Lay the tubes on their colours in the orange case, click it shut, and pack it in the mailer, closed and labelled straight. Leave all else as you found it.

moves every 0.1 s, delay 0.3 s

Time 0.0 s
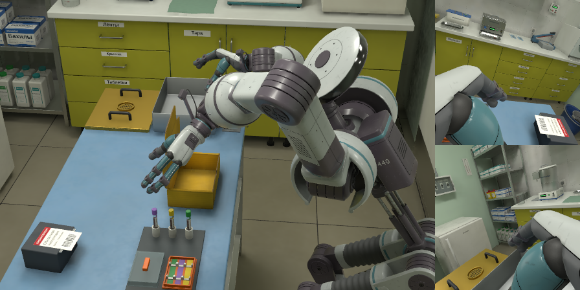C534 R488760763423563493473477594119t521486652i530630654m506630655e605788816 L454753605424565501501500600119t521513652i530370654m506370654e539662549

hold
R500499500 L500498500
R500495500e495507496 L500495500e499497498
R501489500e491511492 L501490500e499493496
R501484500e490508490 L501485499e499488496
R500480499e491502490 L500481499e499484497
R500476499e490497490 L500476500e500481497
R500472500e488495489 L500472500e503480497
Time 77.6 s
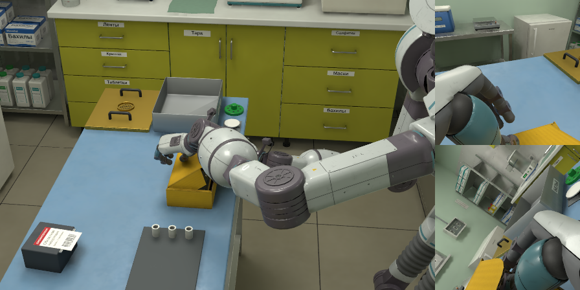C534 R494789687400504495495501600000t522548653i530566655m506570653e657814684 L467785665503587550599503487021t523461652i530420655m506419655e538720530

R499499499 Lt497513502
R499499500t502506499i500493498 L501504501
Rt500499500i500499500 Lt496513502
R498499501i500501500m500501500 L501503501t496513502
hold
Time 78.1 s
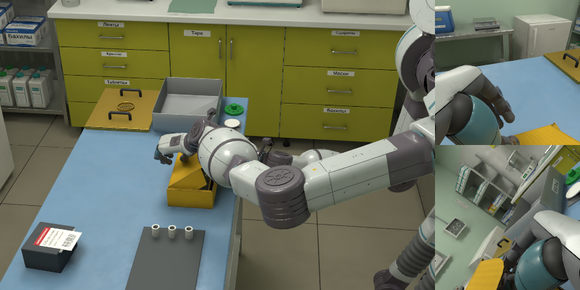C534 R494789687400504495495501600001t522548653i530567655m506570653e657814684 L467785665503587550599504487023t522463653i530420655m506419655e538720530

R499500501t500499500i500501499m500502500
R500501502m500502500 Lt498507501
Rt500495500i500505500m500505501 Lt498506501
R500500502t500490500i500512500m500510501
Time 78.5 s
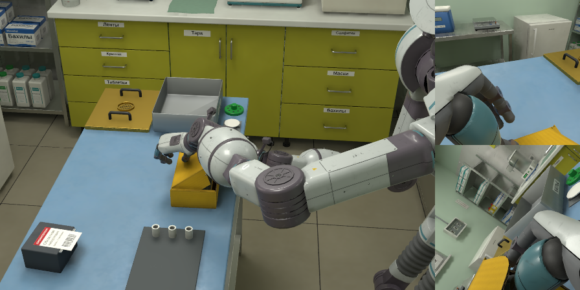C534 R494788687400504494494501600003t521546653i530568655m506571653e656814684 L467784665504587550599503487028t520468654i530420655m506419655e538720531

R507500501t500489500m500509501 Lt499504501
R520500499t500494500m500506501e519499503 Lt499503500
R532499497500499500500m500501501e532499507 Lt499502500
R540497496502497500500e540497512 Lt499501500
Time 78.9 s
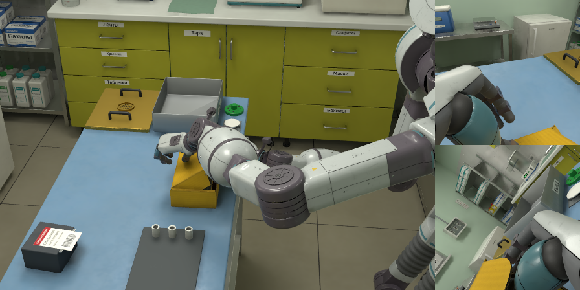C534 R496789687400504494494501600023t521536653i530579655m506581654e657814685 L467784665504587550599503487029t521469654i530420655m506419655e538720531

R542494494505493500500m500498500e544493522
R541487490510488499500e545487538 L500503500500500501500t499501500
R531479483513484499500e532483550 Lt499500500
R516474473515481498500e512481556 L500504500
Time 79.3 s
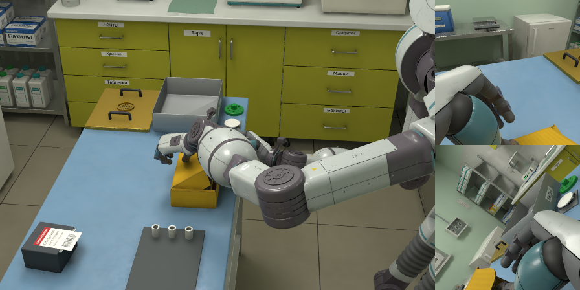C534 R512786685401505488488497599024t521535653i530580655m506581654e673812690 L467785665504587550599503487027t521467654i530420655m506419655e538720531

R503470465516480498500e492480557 Lt499500500
R497468462517479499500e479478558 L499503500500500501500
R493475464515481499500e472479552 Lt500500499
R488485468512484499500e467484539
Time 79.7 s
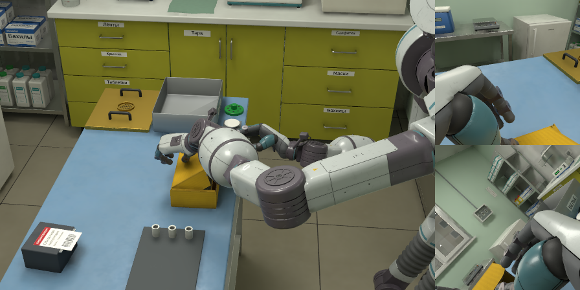C534 R519777675406512468467480592024t521536653i530580655m506580654e679805711 L467785665503587550599504487026t521466654i530420655m506419655e538720531

R483494473509488499500e467489524 Lt499500500
R481501478507492499500e471494513
R485502485505495499500e479496506 Lt499501501
R493502492e490498503
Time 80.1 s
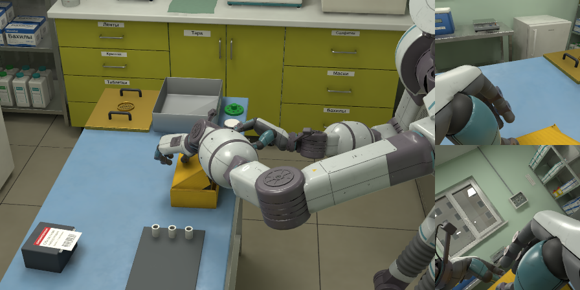C534 R515771661415520452448465578024t521536653i530580655m506580654e667799726 L467785665502587550599505487024t521464652i530420655m506419655e538721530

L501501500
R500501500500499500500 Lt500502501
Lt500503501
hold
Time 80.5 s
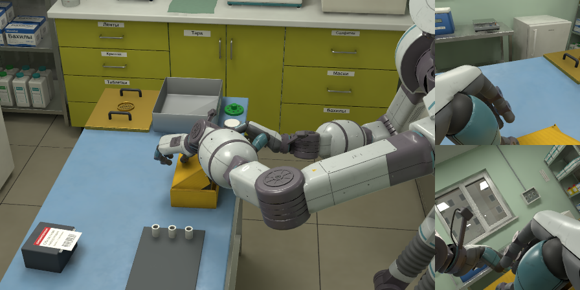C534 R511771656417523449444462574024t521536653i530580655m506580654e662798727 L467785665502587550599505487023t521463653i530420655m506419655e538721530

Lt500504500
R501501501500498500500
R503505501500494500500 Lt499504500
R503509502500493500500
R501513502500495500500 Lt499504501
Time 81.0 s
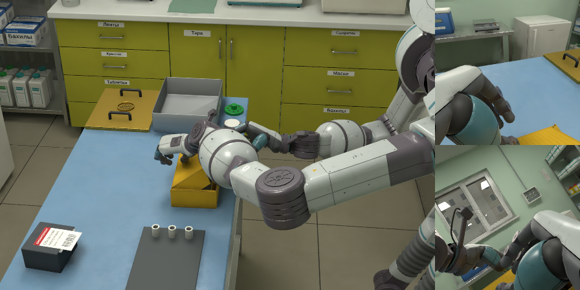C534 R511772656418523448443462573024t521536653i530580655m506580654e662797728 L467785665502587550599505487023t522463653i530420655m506419655e538721530

R498515501 L501502500500500501500
R495516500e502505492
R492515500e499506492 L502502499
R490512500e496505492 L502502500500500501500
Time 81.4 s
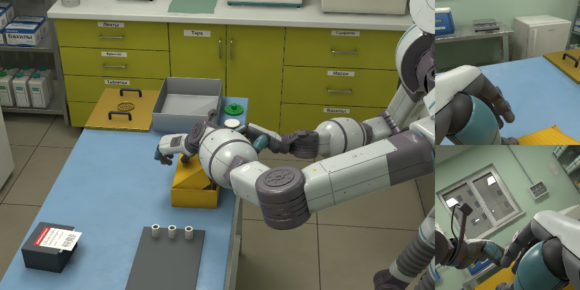C534 R512776657422523442438462568024t521536653i530580655m506580654e665796731 L467785665502587550599505487024t521464653i530420655m506419655e539721530

R488511500m500501501e494505492 L503502500
R487510500m500502501e493504493 L504502500500500501500
R487510500e492504493 L504503500
R487507500m500504501e491503494 L504502501500500501500t498507501
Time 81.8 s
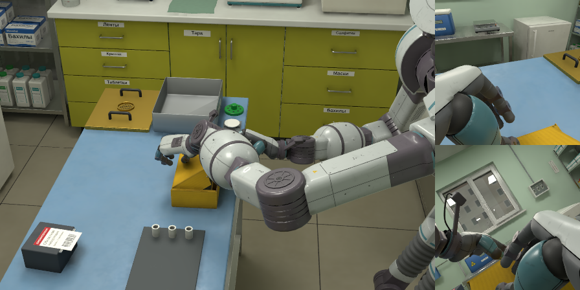C534 R509781657422523442438462569023t521536653i530580655m506578654e664798728 L468786665501587550599506487023t522463653i530420655m506419655e539722530

R489506500e492502496
Re494501499 Lt498509502
Rm499504502 L501503500t498510502
R497501500
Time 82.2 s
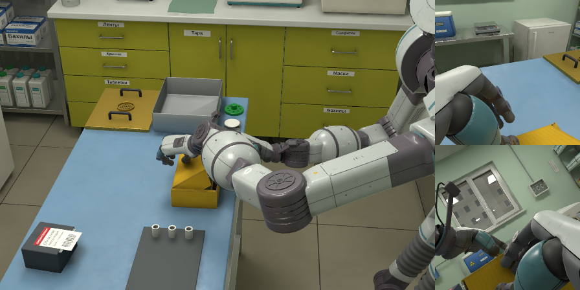C534 R505784657422523442438462569023t521535653i530580655m506579654e661799725 L469786665500587550599508487020t522461652i530420655m506419655e539722529

Rm499505502 Lt498511502
Lt497512502
Lt497513502
hold
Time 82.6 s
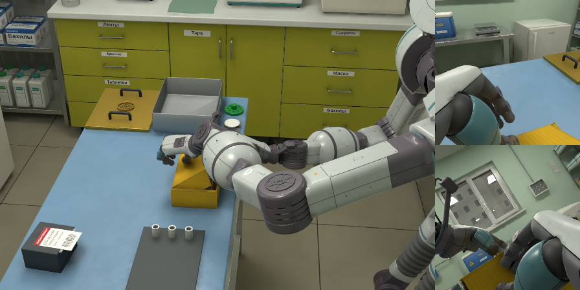C534 R504784657422523442438462569023t521535653i530580655m506579654e661800725 L469786665500586550599508487021t522461653i530420655m506419655e539723529

R499502500m499505502 L502504501500500501500t497514502
R502505500m499506502 L502505501500500502500
R504508500 L503506500500501503500t497514502
R505509500 L505507501500501504500t497514502
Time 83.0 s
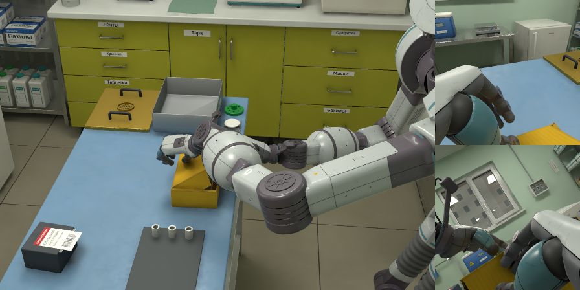C534 R504784657422523442438462569024t521535653i530580655m506579655e661800725 L469785665499586550599508488022t522462653i530420655m506419655e539723529

R504508500e508502496 L505507501500500505500t496514501
R504509500m500504500e507502496 L505508501500500505500t496515501
R504508500e507502496 L504508501500500505500
R504508501m500503500e507502495 L504508500501500504500t496515502
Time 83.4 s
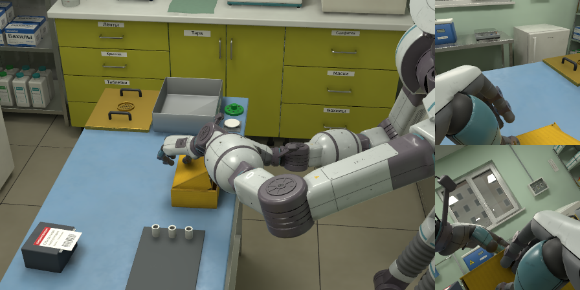C534 R506788656422523442438462569025t521535653i530580655m505581655e664801723 L469786665494586551598514487022t522462653i530420655m506419655e540725528

R503506501e506502495 L504508500501500504500
R502504501e504501497 L503509501500500505500
R503502500e504500499 L503509501500500505500t495515502
R505500500m500503501e506499500 L502509501500500505500
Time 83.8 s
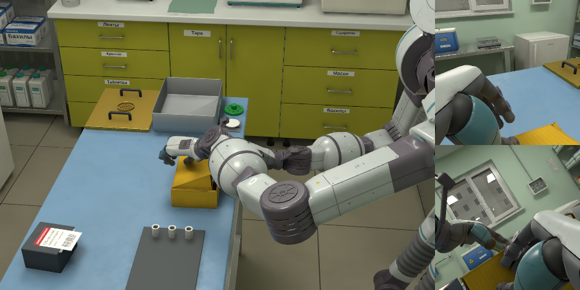C534 R508791656422523442438462569024t521535653i530580655m506581654e668802721 L470787665489585552597520487024t522464652i530420655m506419655e542729526

R509499499e509499501 L502510501500500505500
R514498499e513499502 L501510501500500506500t495514502
R518497499m500499500e517498503 L502510501500500507500t495512502
R522495499m500497499e519496503 L502506500501500507500t496508501
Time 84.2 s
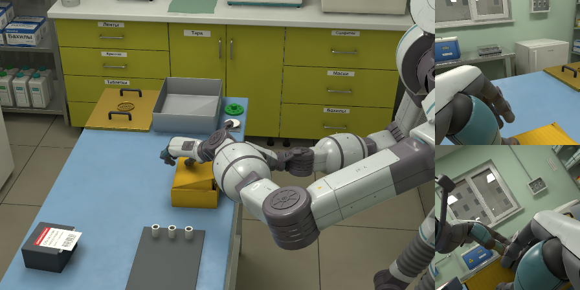C534 R511792656422523442438462569025t521536653i530580655m505583655e670802720 L470788665483584552595527487026t522466653i530420655m506419655e543733526

R522493498e519495504 L503506500501500507500t496506501
R519493498e516495504 L503508500500500506500t497504501
R514492499e511496504 L502509500500500504500t497503501
R508493500e506496504 Lt497504500
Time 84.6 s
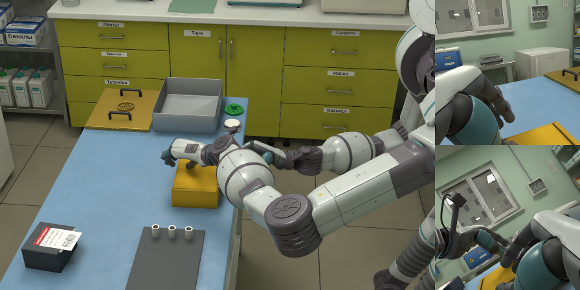C534 R519790656422523442438462569024t521536653i530580655m505581654e678800722 L471789665476582552593535487030t521470654i530420655m506419655e545738525

R504497500e503498503 Lt497504500
Re501499501 Lt496505500
L498508501t496504500
hold
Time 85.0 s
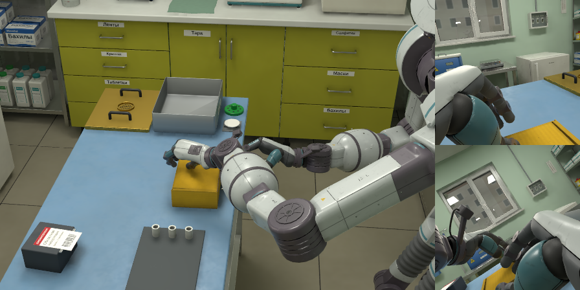C534 R524787655422523442438462569024t521536653i530580655m505581654e681799723 L472789665473581553592538487027t522467654i530420655m506419655e546740525

Lt496504500
Lt495503500
hold
R497501501 Lt495503500
Lt495503500
hold
Lt495502501
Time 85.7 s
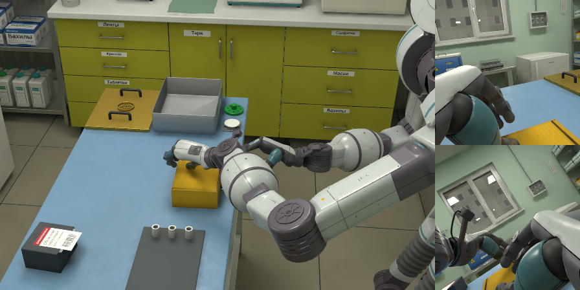C534 R524787655422523442438462569024t521535653i530580655m505581654e681799723 L472790665474581553592538487025t522466653i530420655m506419655e546740525

R499501501
L497506501t495503501i500498500m500498500
L498494501t495508500i500495500m500495500
L498479500t495513500i500491500m500492500e495486497
L494465492499499502500t498512500m500493500e494476490
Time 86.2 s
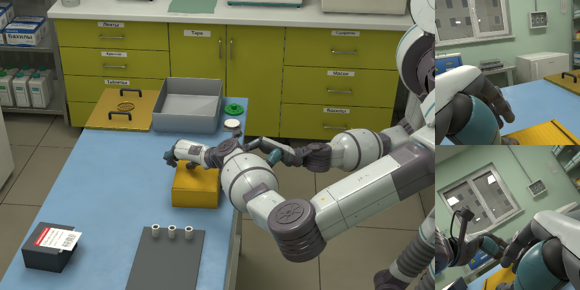C534 R524787655422523442438462569024t521535653i530580655m505581654e681799723 L472790665474581553592538487025t521465654i530420655m506419655e546740525

L489460481498499503500t503503500e496472484
R500499507504497500500 L482472467497498504500t504498500e501478478
R498496516509493499500 L474484458496498506500e505484475
R495494526513489499500 L470494455495497507500e508490475
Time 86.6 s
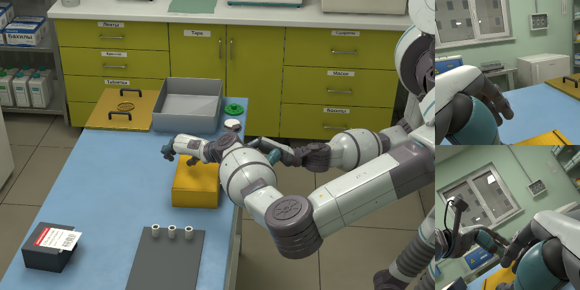C534 R523787656422523442438462569024t521536653i530580655m505581654e681799724 L470780663472581551591539488045t517477654i530411655m506411655e545732521

R494493530516486498500 L471496459495497507500e508493478
R494492533518485498500 L473496460496497507500e508494480
R494490534518484498500 L474496459496497506500
R494490533519483498500 L474496457496497507500
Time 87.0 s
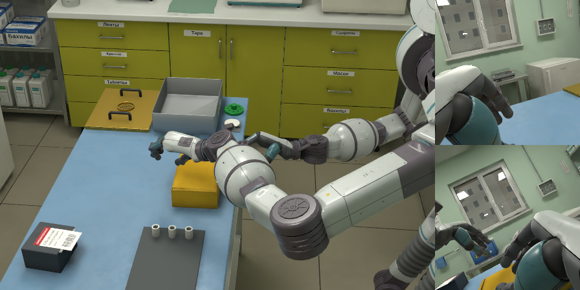C534 R522785664431534437429453552024t521535653i530580655m505581654e675784746 L458773644462581545587547488043t521474654i530411655m506411655e547727511

R492490534520482498500 L472497455495497507500e509497482
R490491534520483498500 L471500455495497507500e509497483
R490493527517486498500 L475498464496498506500e507498488
R490496519513489499500 L481502472497498505500e506502491
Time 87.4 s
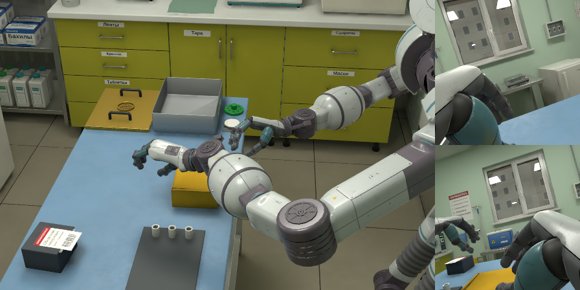C534 R521782676445551434420445525024t521536653i530580655m505581654e665755770 L448771629454580539583554489043t521474654i530411655m506411655e551725503

R491497514511491499500 L485501477498498504500e504502493
R490497513510492499500 L486501477498498504500e504502494
R489496512510492499500 L486499478498498504500
R488498510509492499500 L487502479498498503500
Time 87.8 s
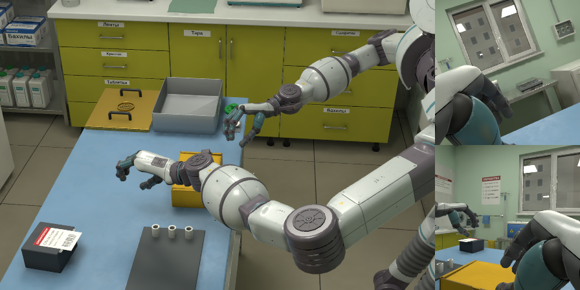C534 R517780686458566437417444497024t521536653i530580655m505581654e656735779 L438771614446578533579560488043t521474654i530411655m506411655e553725499

R488499509509492499500e482483503 L487504480498499503500
R487499509509493499500e483489501 L487502481498499503500
R486499508510492499500e482493499 L486502479497498504500
R476498510514488499500e472498495 L480502470496498506500
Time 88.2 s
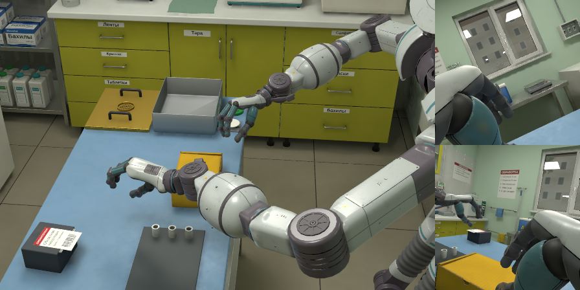C534 R512779691466575443418447478024t521536653i530580655m505581654e648725781 L432771604442576529576564488043t521474654i530411655m506411655e555726497

R466500511518484498500 L473504459496497507500
R458502512521483497500 L468508451496496507500e507511496
R456501511522482498500 L468508453496497507500e505512498
R457500510522483498500 L474504461496498507500e504511499
